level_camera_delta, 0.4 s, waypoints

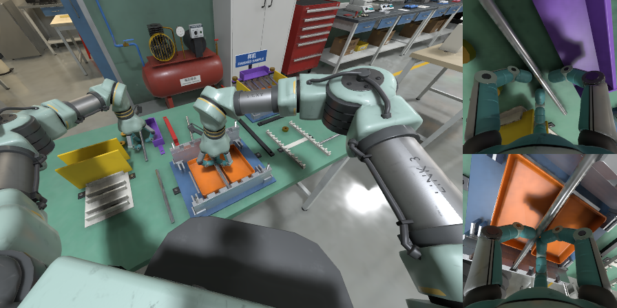R -52 465 370, -4 100 7, 88 0 47, 7, tips 0 -16 132, 6 7 129, -6 7 129. L -390 529 525, 0 100 0, 89 0 45, 30, tips 0 23 133, 20 -11 132, -20 -11 132. Base. Camera 1334, 0 75 66, 100 0 0

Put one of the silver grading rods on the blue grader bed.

R500500500500500500493t500513491i491492492m508491492 L500510500t500500500i500500500m500500500 B500500500
